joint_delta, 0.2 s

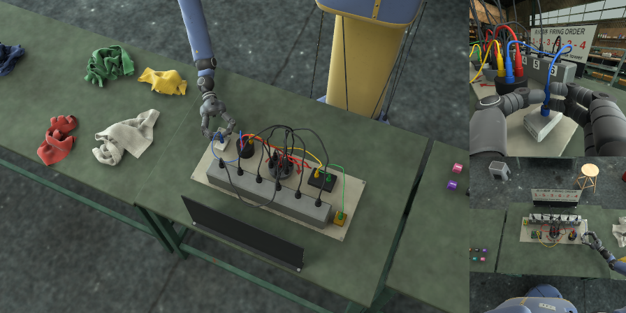R joints 32 69 -91 96 39 19 150, 687 -388 935, 77 63 -12, 63 -77 4, 4, tips 0 -15 159, 15 11 160, -15 11 161. Torso joints 934. Base. Camera 1499 219 2623, -39 -27 -88, -41 91 -9

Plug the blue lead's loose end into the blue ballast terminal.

R498497500496501501501496t500507496i500493496m500494497 B500500500
